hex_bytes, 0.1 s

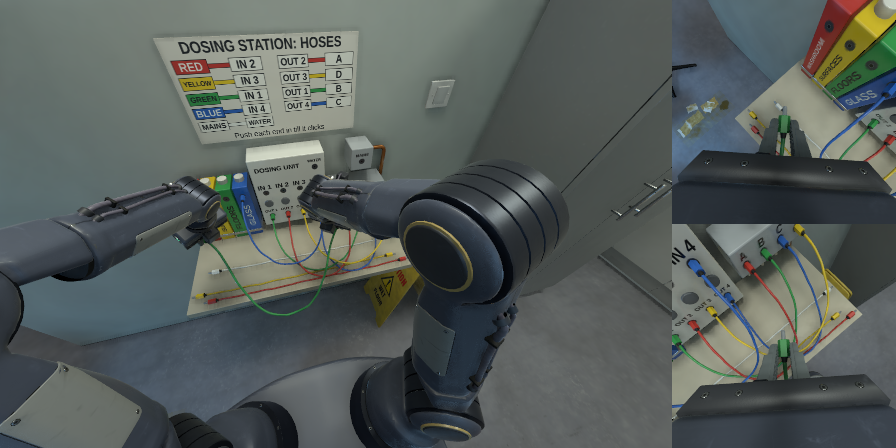R 7 488 454, 18 87 47, 93 1 -36, 16. L -358 472 387, -41 87 28, 56 0 83, 16. Base. Camera 707, 0 73 68, 100 0 0

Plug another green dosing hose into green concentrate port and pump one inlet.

7CB6E37AF83F806762FFF84E8548107A38038B1FFD800800800
